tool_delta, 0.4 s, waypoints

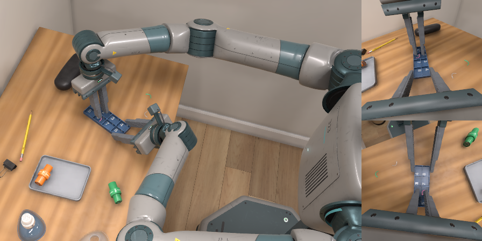R -82 1125 729, 13 98 -13, -67 0 -74, 17. L -11 1142 677, -60 67 44, 59 0 81, 54. Camera 1160, 12 84 53, 99 -15 0

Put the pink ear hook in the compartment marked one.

R503507493484522554500 L500500500500500500495
